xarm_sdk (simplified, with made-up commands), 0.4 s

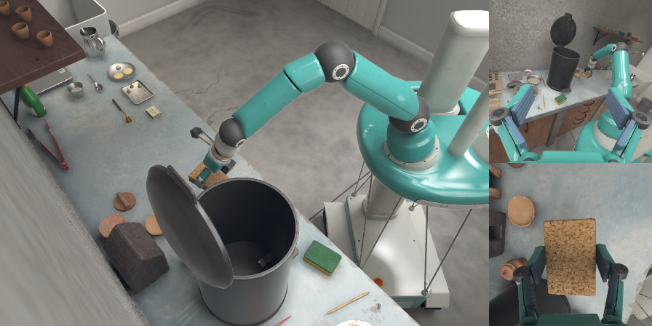R 161 -766 158, -10 -36 -93, -81 57 -14, 67. L 357 101 547, 10 -99 -7, -96 -12 24, 96. Camera 837 -645 1094, -61 -1 -79, 0 100 -1
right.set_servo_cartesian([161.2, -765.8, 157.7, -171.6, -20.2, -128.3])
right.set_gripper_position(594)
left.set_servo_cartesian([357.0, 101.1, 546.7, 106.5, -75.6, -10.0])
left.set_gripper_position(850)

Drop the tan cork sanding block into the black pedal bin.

right.set_servo_cartesian([156.4, -750.7, 247.4, -170.8, -18.9, -122.1])
right.set_gripper_position(510)
left.set_servo_cartesian([357.0, 101.7, 546.6, 106.4, -75.7, -9.9])
